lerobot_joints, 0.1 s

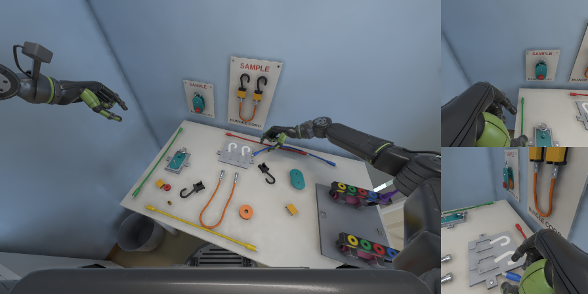R joints 69 50 -88 67 142 -50 -34, 539 -209 874, -30 57 -77, 84 53 7, 22, tips 15 21 124, 15 72 126, 7 44 74, -10 40 66, -21 39 60. L joints 89 83 -71 112 95 -60 46, 470 307 1111, 5 -50 -86, -100 -9 -1, 22, tips 15 -21 124, 15 -72 125, 7 -44 74, -10 -40 66, -22 -39 60. Torso joints 423. Base. Head 0 50. Camera 100 1 1387, 64 0 -77, 0 -100 0
{"right_j1.pos": 68.7, "right_j2.pos": 50.2, "right_j3.pos": -87.7, "right_j4.pos": 67.1, "right_j5.pos": 142.3, "right_j6.pos": -49.7, "right_j7.pos": -34.0, "right_grip.pos": 23, "right_thumb_x.pos": 15.0, "right_thumb_y.pos": 21.2, "right_thumb_z.pos": 124.0, "right_index_x.pos": 15.4, "right_index_y.pos": 72.2, "right_index_z.pos": 125.5, "right_middle_x.pos": 6.6, "right_middle_y.pos": 43.6, "right_middle_z.pos": 74.3, "right_ring_x.pos": -9.7, "right_ring_y.pos": 40.1, "right_ring_z.pos": 66.1, "right_little_x.pos": -21.0, "right_little_y.pos": 39.1, "right_little_z.pos": 59.8, "left_j1.pos": 89.2, "left_j2.pos": 82.6, "left_j3.pos": -71.3, "left_j4.pos": 111.9, "left_j5.pos": 95.0, "left_j6.pos": -59.7, "left_j7.pos": 46.0, "left_grip.pos": 23, "left_thumb_x.pos": 14.9, "left_thumb_y.pos": -21.0, "left_thumb_z.pos": 123.9, "left_index_x.pos": 15.0, "left_index_y.pos": -72.5, "left_index_z.pos": 125.2, "left_middle_x.pos": 6.7, "left_middle_y.pos": -43.7, "left_middle_z.pos": 73.8, "left_ring_x.pos": -9.9, "left_ring_y.pos": -40.4, "left_ring_z.pos": 66.3, "left_little_x.pos": -21.5, "left_little_y.pos": -38.7, "left_little_z.pos": 59.5, "t1.pos": 422.7, "forward.pos": 0.0, "left.pos": 0.0, "turn_left.pos": 0.0, "pan.pos": 0.1, "tilt.pos": 50.0}

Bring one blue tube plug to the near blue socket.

{"right_j1.pos": 63.7, "right_j2.pos": 45.7, "right_j3.pos": -83.5, "right_j4.pos": 60.5, "right_j5.pos": 140.7, "right_j6.pos": -50.6, "right_j7.pos": -37.1, "right_grip.pos": 23, "right_thumb_x.pos": 14.9, "right_thumb_y.pos": 20.7, "right_thumb_z.pos": 124.1, "right_index_x.pos": 15.3, "right_index_y.pos": 72.0, "right_index_z.pos": 125.5, "right_middle_x.pos": 6.6, "right_middle_y.pos": 43.6, "right_middle_z.pos": 74.5, "right_ring_x.pos": -9.7, "right_ring_y.pos": 40.1, "right_ring_z.pos": 65.5, "right_little_x.pos": -21.6, "right_little_y.pos": 38.8, "right_little_z.pos": 59.9, "left_j1.pos": 89.2, "left_j2.pos": 82.6, "left_j3.pos": -71.4, "left_j4.pos": 111.9, "left_j5.pos": 95.0, "left_j6.pos": -59.6, "left_j7.pos": 46.0, "left_grip.pos": 23, "left_thumb_x.pos": 14.6, "left_thumb_y.pos": -20.3, "left_thumb_z.pos": 124.5, "left_index_x.pos": 15.2, "left_index_y.pos": -72.9, "left_index_z.pos": 125.4, "left_middle_x.pos": 6.6, "left_middle_y.pos": -43.1, "left_middle_z.pos": 73.6, "left_ring_x.pos": -10.0, "left_ring_y.pos": -40.4, "left_ring_z.pos": 66.4, "left_little_x.pos": -21.3, "left_little_y.pos": -38.7, "left_little_z.pos": 59.5, "t1.pos": 422.7, "forward.pos": 0.1, "left.pos": 0.0, "turn_left.pos": 0.0, "pan.pos": 0.1, "tilt.pos": 50.0}
